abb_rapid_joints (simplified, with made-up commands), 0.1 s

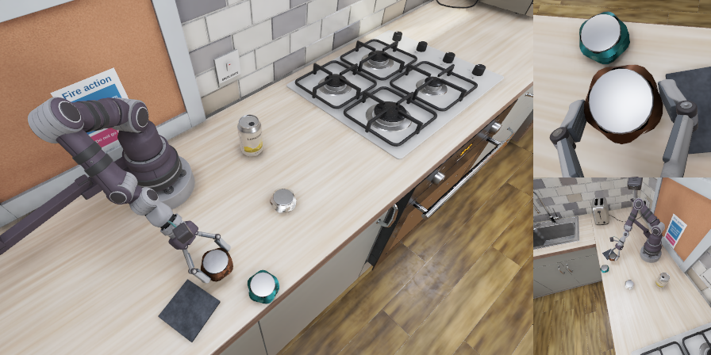R joints 59 47 34 126 -11 -13 123, 307 -52 67, 64 20 -74, 29 -96 0, 64. Camera 600 -148 671, -48 42 -77, 71 71 -5
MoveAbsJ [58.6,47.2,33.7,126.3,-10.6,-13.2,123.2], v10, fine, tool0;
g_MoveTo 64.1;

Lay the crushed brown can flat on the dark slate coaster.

MoveAbsJ [59.0,47.5,27.6,121.1,-14.1,-9.9,124.1], v300, fine, tool0;
g_MoveTo 54.4;
